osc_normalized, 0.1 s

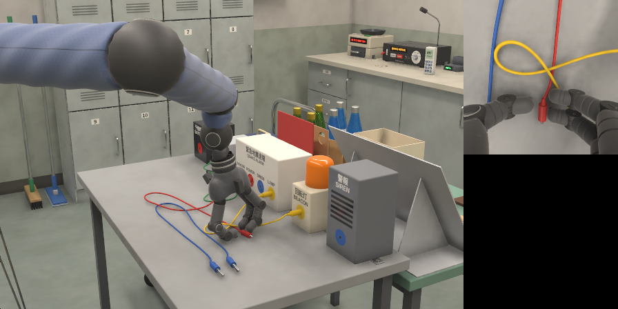R 686 -420 5, 20 -6 -98, 96 23 18, 19, tips 0 -22 157, 15 20 160, -15 20 160. Camera 87 -1568 620, 43 85 -30, 89 -46 -2

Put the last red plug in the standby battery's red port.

[0.000, 0.001, 0.000, 0.000, 0.000, 0.000, 0.73, 0.000, 0.000, 0.000, 0.000, 0.000, 0.000, 0.000, 0.000, 0.000]
